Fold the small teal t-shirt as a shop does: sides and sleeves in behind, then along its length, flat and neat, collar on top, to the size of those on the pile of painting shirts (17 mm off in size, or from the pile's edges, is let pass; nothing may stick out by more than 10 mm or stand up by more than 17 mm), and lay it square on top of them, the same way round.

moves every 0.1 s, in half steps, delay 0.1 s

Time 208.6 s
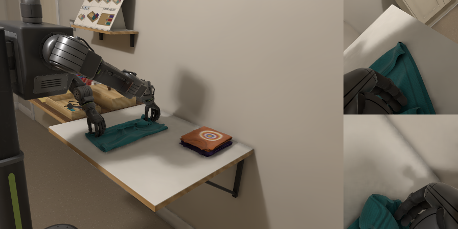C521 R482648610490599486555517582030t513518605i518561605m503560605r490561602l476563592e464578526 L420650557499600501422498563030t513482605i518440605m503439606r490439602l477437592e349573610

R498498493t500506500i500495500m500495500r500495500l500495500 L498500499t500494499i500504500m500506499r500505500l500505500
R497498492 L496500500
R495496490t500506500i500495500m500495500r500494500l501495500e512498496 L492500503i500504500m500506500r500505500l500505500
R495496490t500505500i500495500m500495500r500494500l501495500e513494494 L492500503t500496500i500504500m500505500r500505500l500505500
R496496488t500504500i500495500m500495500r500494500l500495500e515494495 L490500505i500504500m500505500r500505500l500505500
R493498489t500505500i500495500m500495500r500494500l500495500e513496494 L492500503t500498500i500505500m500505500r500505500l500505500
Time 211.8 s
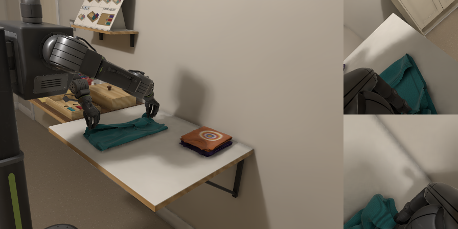C521 R481641607491599487555516582000t513535606i518544606m504542606r489538602l476540592e473576519 L416642557500600501423500564000t512469605i518458606m503460606r490462603l477460592e344568612

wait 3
R495490502503502499500 L497496497
R489484507 L494494493
R482474513503502499500 L492492493
R478470518503502499500 L488492491
R475468521503504497500 L488492493
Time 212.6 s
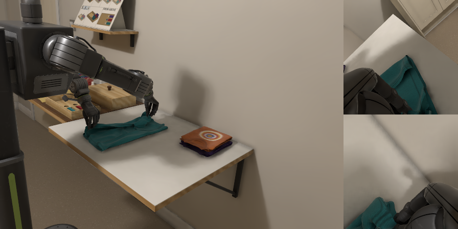C521 R480639608491599488555515582000t513535606i518544606m504542606r489538602l476540592e473575520 L415641557500600501424500564000t512469605i518458606m503460606r490462603l477460592e343568612

R472468524503504497500 L486490492
R469474525503504497500 L484490492
R466480528503506497500 L484492492
R466488528503506497500 L484494492
R465496530505506498500 L484496492499500502500
